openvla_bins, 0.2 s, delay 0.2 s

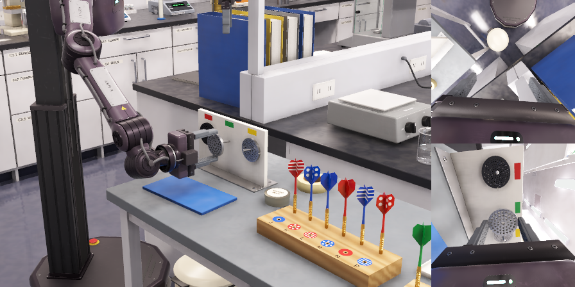R -8 5 1575, 79 -21 57, -1 -94 -33, 61. L 36 -365 1926, 1 94 34, 8 -34 94, 110. Camera 640, -1 -94 -34

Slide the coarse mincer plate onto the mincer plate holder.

131 127 131 128 128 128 119 128 128 128 128 128 128 255
